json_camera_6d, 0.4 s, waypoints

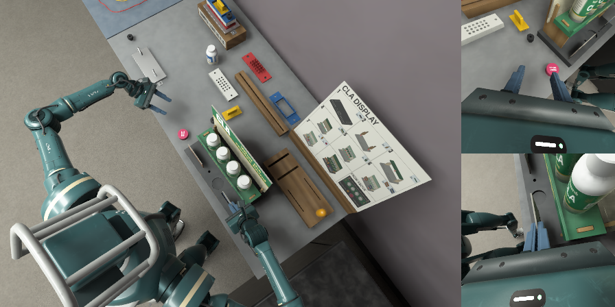R 7 205 1045, -36 -29 89, 82 -55 16, 2. L -279 -204 1151, 73 38 57, -28 92 -26, 52. Base. Camera 2005, -1 -28 -96
{"right": {"position": [0.007, 0.205, 1.045], "rotation": [-0.438, -0.787, -0.434, 0.823, -0.545, 0.159], "gripper": 0.002}, "left": {"position": [-0.279, -0.204, 1.151], "rotation": [0.622, -0.034, -0.782, -0.277, 0.924, -0.262], "gripper": 0.052}, "base": [0.000, 0.000, 0.000]}

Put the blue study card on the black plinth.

{"right": {"position": [0.000, 0.200, 1.058], "rotation": [-0.454, -0.779, -0.432, 0.813, -0.561, 0.156], "gripper": 0.000}, "left": {"position": [-0.279, -0.204, 1.151], "rotation": [0.621, -0.035, -0.783, -0.278, 0.924, -0.261], "gripper": 0.052}, "base": [0.000, 0.000, 0.000]}
